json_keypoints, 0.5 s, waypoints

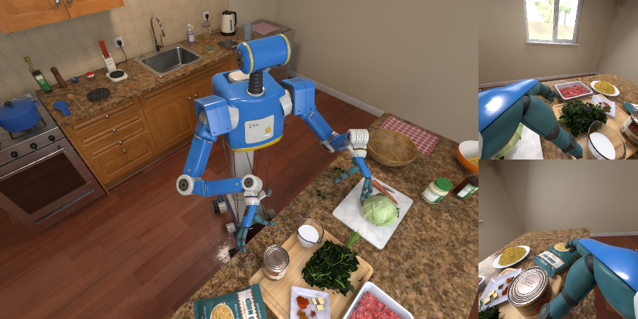R 593 -197 179, 74 28 -61, 36 -93 0, 96, tips 15 -36 106, 21 130 107, 4 130 108. L 568 210 278, 24 -67 -70, -94 -34 0, 96, tips 15 12 123, 21 -106 124, 4 -106 125. Base. Camera 953 -422 1099, -63 24 -74, 36 93 0
{"right": {"points": [504.8, -230.6, 252.6, 572.8, -142.9, 178.7, 614.2, -251.2, 179.3], "thumb": [15.2, -36.3, 106.0], "index": [21.1, 129.9, 107.3], "middle": [3.9, 130.3, 108.3]}, "left": {"points": [538.6, 289.6, 362.7, 513.5, 189.7, 278.1, 622.5, 229.5, 278.4], "thumb": [15.2, 11.9, 123.1], "index": [21.2, -105.6, 124.3], "middle": [4.1, -106.2, 125.3]}, "base": [0.0, 0.0, 0.000]}

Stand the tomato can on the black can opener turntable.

{"right": {"points": [530.4, -219.3, 194.0, 610.1, -126.6, 141.1, 651.5, -234.9, 140.7], "thumb": [15.2, -24.3, 116.0], "index": [21.1, 120.0, 115.7], "middle": [3.9, 121.1, 115.8]}, "left": {"points": [538.7, 290.0, 363.1, 513.6, 190.1, 278.5, 622.6, 229.9, 278.7]}}
